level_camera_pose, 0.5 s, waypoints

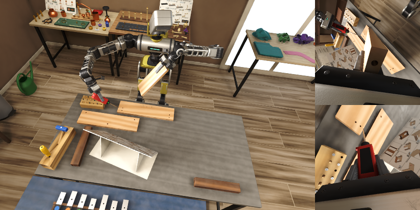R -329 992 825, 40 87 -30, 55 -49 -67, 42. L 71 835 969, -60 77 -20, 74 63 24, 18. Base. Camera 1921, 6 78 62, 100 -8 0
R418748456540587470555451433042 L518709492440577480574563524018 B500500500

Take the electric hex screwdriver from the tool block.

R418748456540587470478477405032 L518708492439576480573565524000
